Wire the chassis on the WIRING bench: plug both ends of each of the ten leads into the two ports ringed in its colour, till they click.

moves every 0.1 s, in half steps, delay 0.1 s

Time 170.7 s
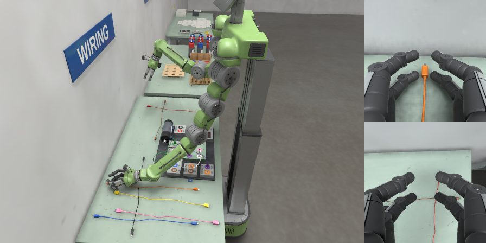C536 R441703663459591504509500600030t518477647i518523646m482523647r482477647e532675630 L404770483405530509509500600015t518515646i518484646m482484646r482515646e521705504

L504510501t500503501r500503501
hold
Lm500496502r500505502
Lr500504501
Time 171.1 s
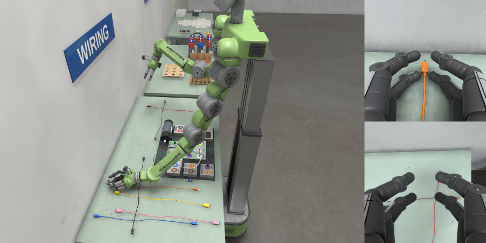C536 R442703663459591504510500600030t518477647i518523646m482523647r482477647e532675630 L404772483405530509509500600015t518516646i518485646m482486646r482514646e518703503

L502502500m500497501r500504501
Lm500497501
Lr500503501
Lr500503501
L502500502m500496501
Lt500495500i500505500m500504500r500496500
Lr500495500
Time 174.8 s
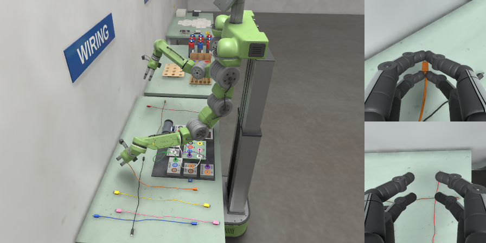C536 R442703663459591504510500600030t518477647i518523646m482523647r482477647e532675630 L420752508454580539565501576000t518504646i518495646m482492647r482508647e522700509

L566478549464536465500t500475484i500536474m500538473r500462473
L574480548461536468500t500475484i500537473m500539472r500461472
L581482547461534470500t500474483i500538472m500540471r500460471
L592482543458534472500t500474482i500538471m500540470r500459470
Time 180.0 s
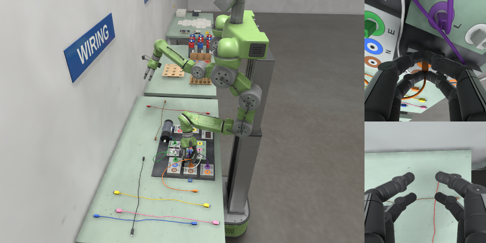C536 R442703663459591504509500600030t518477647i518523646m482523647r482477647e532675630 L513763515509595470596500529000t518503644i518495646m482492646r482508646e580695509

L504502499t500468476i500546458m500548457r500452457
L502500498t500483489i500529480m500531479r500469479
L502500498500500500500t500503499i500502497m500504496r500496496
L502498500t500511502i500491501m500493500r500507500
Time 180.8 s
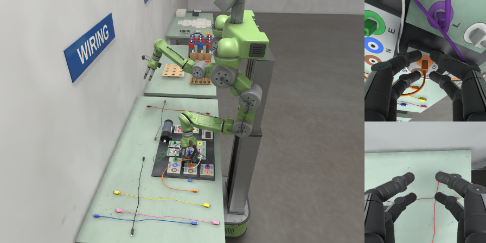C536 R442703663459591504509500600030t518477647i518523646m482523647r482477647e532674630 L513762515509595470596500529012t518514647i518487647m482485647r482515647e580695508

L502456498m500501500r500499500
L500444502
L494446511500506500500
L486450522502516500500
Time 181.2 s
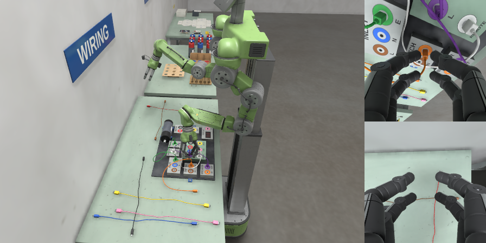C536 R442703663459591504509500600030t518477647i518523646m482523647r482477647e532674630 L513751516509595471596500528013t518514647i518486647m482485647r482515647e580692508

L471436537502528500500
L455418547502538500500e448496505
L440410548502544498500
L429412546500544498500
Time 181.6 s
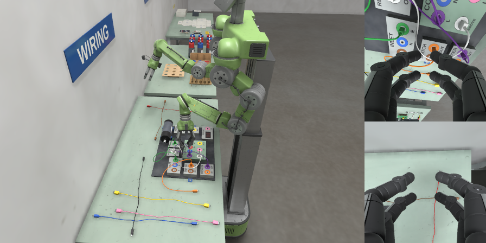C536 R442703663459591504510500600030t518477647i518523646m482523647r482477647e532674630 L505737524501596471600500506013t518514647i518486647m482485647r482515647e574690507

L418418536496540499500
L408424526496534501500e423460541
Re500504500 L400432514498520502500e418464546
L394440503t500503500i500497500m500498500r500502500
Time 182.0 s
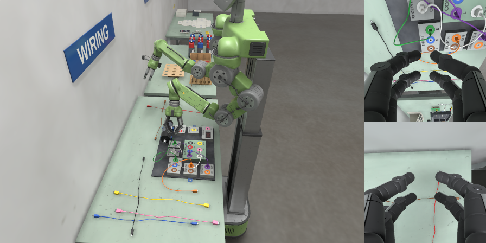C536 R442702663459591504510500600030t518477647i518523646m482523647r482477647e532674630 L486719531494595469598499478013t518514647i518486647m482485647r482515647e558684515

L388454488504490501500t500508500i500491500m500492500r500508500
L384458477510476500500t500508500
L392468468518462501500
L405474462522452502500
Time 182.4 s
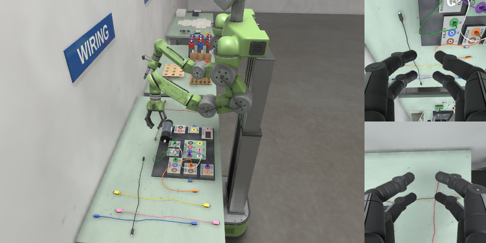C536 R442703663459591504510500600030t518477647i518523646m482523647r482477647e532675630 L462710529498596473599498488028t518522647i518478647m482479647r482522647e536675524

L422480459526448505500
L437486458525448507500
L447490458525446509500
L453492459523446510500
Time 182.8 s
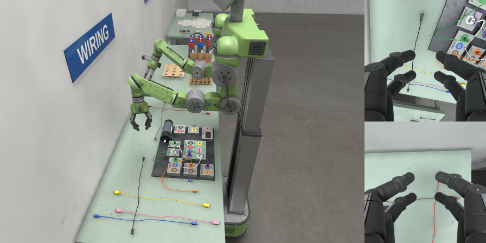C536 R442703663459591504509500600030t518477647i518523646m482523647r482477647e532675630 L446706521504600491597499525030t518523647i518477647m482477647r482523647e519666522

L457494457520446512500e471506472
Re498498500 L461496458520446514500
L467496457517448515500
L471494456517448517500
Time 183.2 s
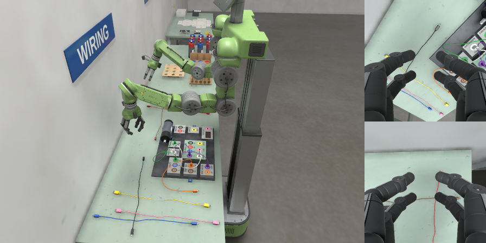C536 R442703663459591504509500600030t518477647i518523646m482523647r482477647e532675630 L436705513496600507579499561030t518523647i518477647m482477647r482523647e513666516

L477496457515448517500
L481494458513446519500
L483496458511446520500
L485498459509448520500
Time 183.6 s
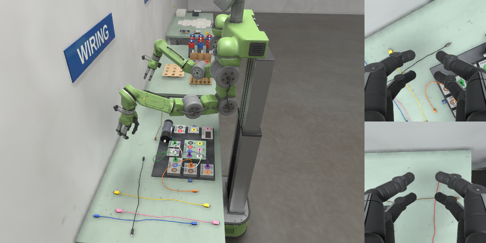C536 R442703663459591504509500600030t518477647i518523646m482523647r482477647e532675630 L431704504479597513550499587030t518523647i518477647m482477647r482523647e514668511

L489498461507448520500
L490496464505450519500
L493496472501464514500
L497498483500478510500e508516501
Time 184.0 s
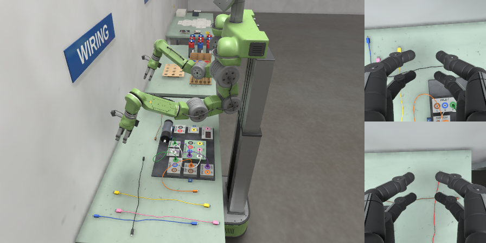C536 R442703663459591504509500600030t518477647i518523646m482523647r482477647e532675630 L427703496463593506515499599030t518523647i518477647m482477647r482523647e520672510

L499500492e504512503
L502500498500496502500
hold
hold
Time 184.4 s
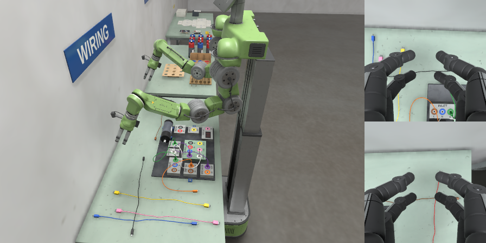C536 R442703663459591504510500600030t518477647i518523646m482523647r482477647e532675630 L426703494459591504508500600030t518523647i518477647m482477647r482523647e521674511

hold
hold
hold
L502498502
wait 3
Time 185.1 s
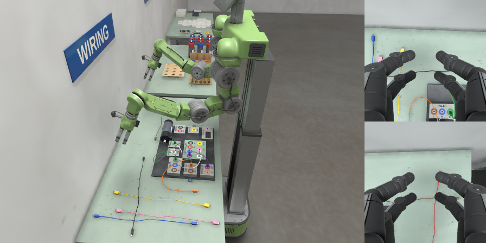C536 R442703663459591504510500600030t518477647i518523646m482523647r482477647e532675630 L426703495459591504508500600030t518523647i518477647m482477647r482523647e521674511

B500503500
B502511500
B503522500
B505533500
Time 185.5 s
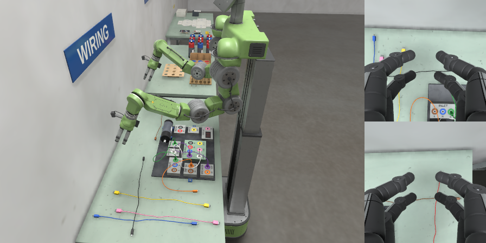C536 R441703662459591503509501600030t518477647i518523646m482523647r482477647e531675629 L426702493459591503508500600030t518523647i518477647m482477647r482523647e521674509

L499506486 B506543500
B507552500
B508557500
B508559500
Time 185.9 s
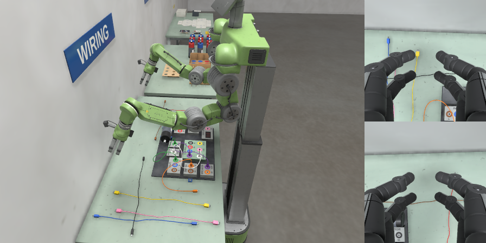C536 R436703641459591504509500600030t518477647i518523646m482523647r482477647e527675611 L421703473459591504508500600030t518523647i518477647m482477647r482523647e517674492

B508558500
B508556500
B507551500
B506544500
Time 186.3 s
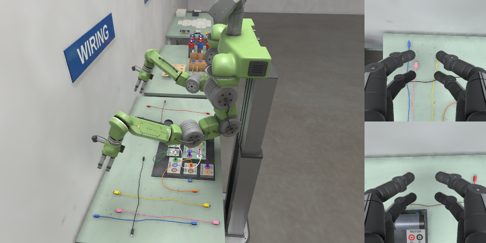C536 R431702616459591504510500600030t518477647i518523646m482523647r482477647e522675587 L416703448459591504508500600030t518523647i518477647m482477647r482523647e511674467

B505535500
B504525500
B501512500
hold
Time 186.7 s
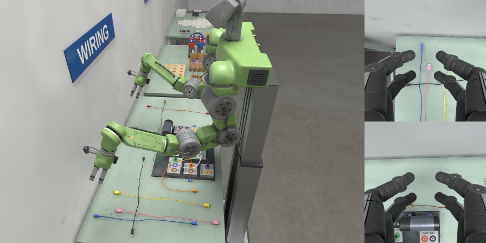C536 R428702602460591504509499600030t518477647i518523646m482523647r482477647e518675571 L412704434459591504508499600030t518523647i518477647m482477647r482523647e508674452

hold
hold
hold
hold
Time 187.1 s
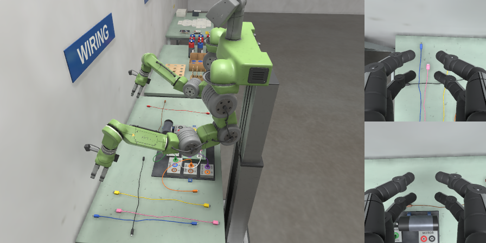C536 R429703605459591504510500600030t518477647i518523646m482523647r482477647e518675571 L413703436459591503508500600030t518523647i518477647m482477647r482523647e508674451

hold
hold
hold
hold
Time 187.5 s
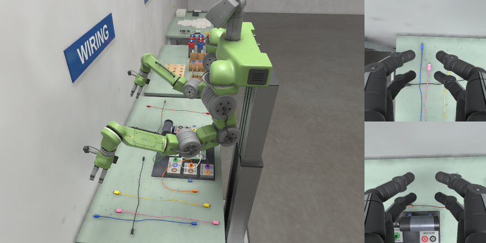C536 R428703603460591504510500600030t518477647i518523646m482523647r482477647e518675571 L412703434459591504508500600030t518523647i518477647m482477647r482523647e508674451

hold
R502504500 L502502502
R502516498e498518502 L502516498e498518500
R502532498e498534502 L502534498e498534500
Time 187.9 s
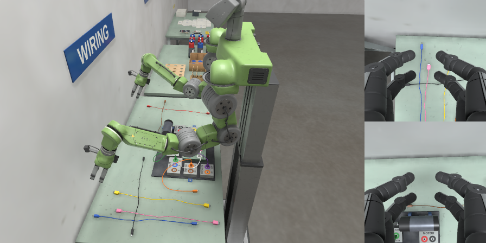C536 R428703604459591504510500600030t518477647i518523646m482523647r482477647e518675571 L413704435459591503508500600030t518523647i518477647m482477647r482523647e508674451

R500546498e500544500 L502548498e500544500
R500550500e500544500 L500550500e500546500
R502548500e500546500 L502548500e500546500
R504542501e498544500 L502542500e498544500
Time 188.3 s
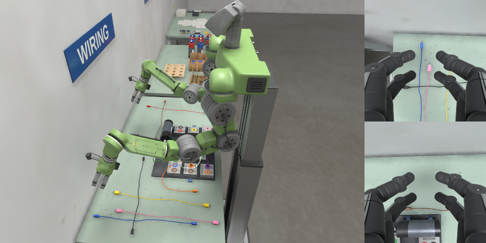C536 R428714603460591504510500600030t518477647i518523646m482523647r482477647e518684571 L413714435459591504508500600030t518523647i518477647m482477647r482523647e508683451

R504540501e498544500 L504540501e498544500
R502542498e498544500 L504542499e498544500
R502538498e498542502 L502538498e498542500
R502524500e496534501 L500524500e494534499
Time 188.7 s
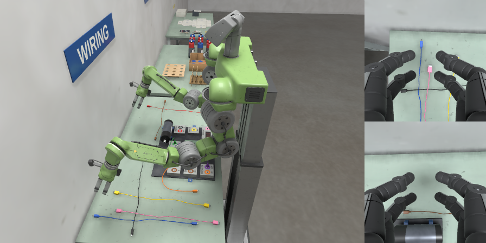C536 R428723603459591504510500600030t518477647i518523646m482523647r482477647e518694571 L413724435459591504508500600030t518523647i518477647m482477647r482523647e508693451

R502508500 L502508500
hold
hold
hold
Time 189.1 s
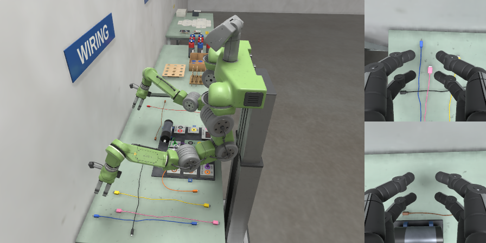C536 R428725604459591504510500600030t518477647i518523646m482523647r482477647e518698571 L413726435459591504508500600030t518523647i518477647m482477647r482523647e508697451

hold
R493498470500484500500
R487496437500466500500
R490496409500452500500
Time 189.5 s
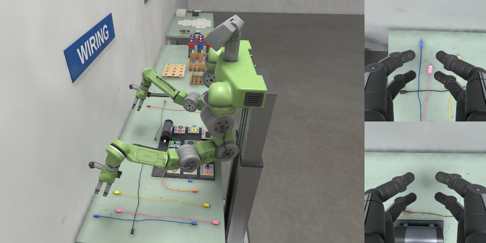C536 R427725599459591501502500600030t518477647i518523646m482523647r482477647e518698570 L413726435459591504508500600030t518523647i518477647m482477647r482523647e508697451

R499498394500444500500
R508498390500440500500
R516500389498440500500
R527506389498438500500
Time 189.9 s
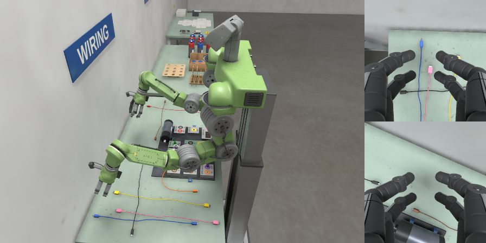C536 R427725577462591485462499592030t518477647i518523646m482523647r482477647e518697566 L413726435459591504508500600030t518523647i518477647m482477647r482523647e508697451

R532508390498438500500e508516481 Le498498500
R540510393498440500500e506522481 Le498496500
R544512394498438500500e511512482
R550512395498438500500e514502480
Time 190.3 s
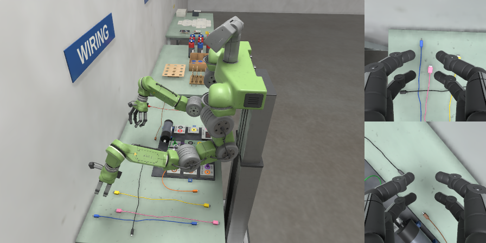C536 R434727553472591470426499567030t518477647i518523646m482523647r482477647e521700562 L413726435459591504508500600030t518523647i518477647m482477647r482523647e508697451

R556514396498438500500e514502480
R560518397498438498500e514504480
R561518399498438498500e511504482
R565520402498440500500e513504482
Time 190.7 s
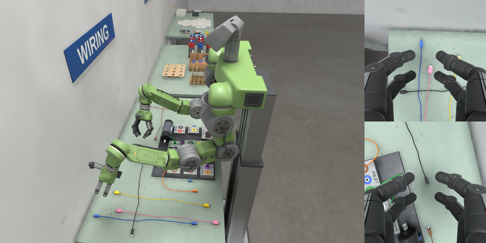C536 R446730530489591461404499527030t518477647i518523646m482523647r482477647e524701557 L413726435459591504508500600030t518523647i518477647m482477647r482523647e508696451

R570524405498440500500e513506482
R574526408496440499500e511508484
R575526412492440497500
R574526420483442493500
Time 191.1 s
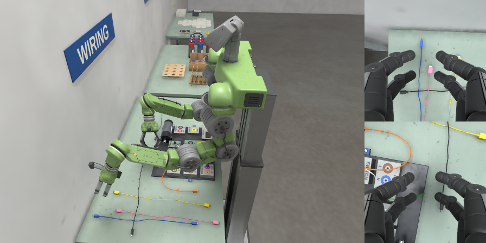C536 R461735510506591459401499483030t518477647i518523646m482523647r482477647e528702553 L413726435459591504508500600030t518523647i518477647m482477647r482523647e508696451

R570526428476444489500
R569528433472446487500
R568530437471448482500
R567532443471452478500
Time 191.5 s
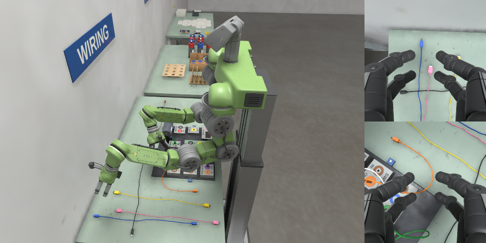C536 R476741494532582452416500445030t518477647i518523646m482523647r482477647e528704551 L413726435459591504508500600030t518523647i518477647m482477647r482523647e508696451

R569534446472452475500
R568536450473452473500
R568540452475454471500
R570544454480454468500
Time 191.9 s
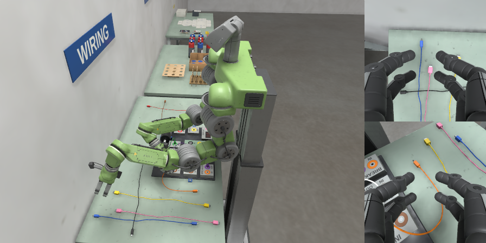C536 R491748482563564455441500419030t518477647i518523646m482523647r482477647e522704546 L413726435459591504508500600030t518523647i518477647m482477647r482523647e508696451

R573548457482454466500
R576552461484456465500
R577554467488458467500
R559542480494470479500
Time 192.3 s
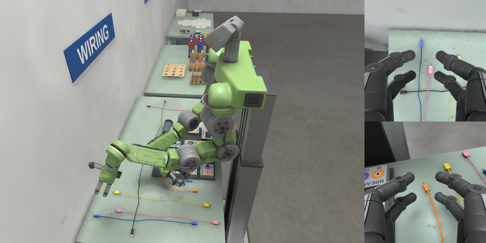C536 R508758474589539474472501404030t518477647i518523646m482523647r482477647e512705534 L413726435459591504508500600030t518523647i518477647m482477647r482523647e508696451

R534524490498484489500
R514510499499494496500
hold
hold
